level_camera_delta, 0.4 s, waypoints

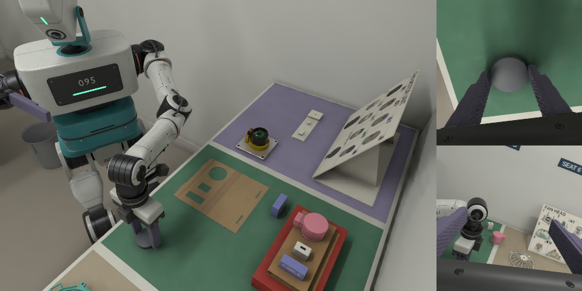R -400 364 444, 87 7 -48, -46 -19 -87, 128. L -188 709 416, 0 100 0, 82 0 -57, 59. Base. Camera 1531, 0 68 74, 100 -1 0

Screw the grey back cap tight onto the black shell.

R500500500 L512387508500498500491
